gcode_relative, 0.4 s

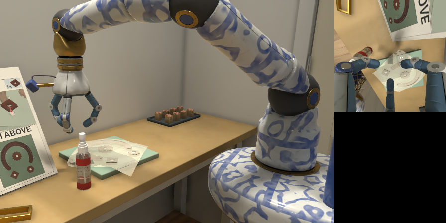R 547 211 125, 1 0 -100, 51 -86 0, 51, tips 0 -34 135, 29 17 135, -29 17 135. Base. Camera -24 780 383, 45 -85 -26, -88 -48 3

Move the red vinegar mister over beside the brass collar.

G91 G1 X-52.7 Y37.1 Z41.0 A0.0 B-0.1 C-6.1 S54.3
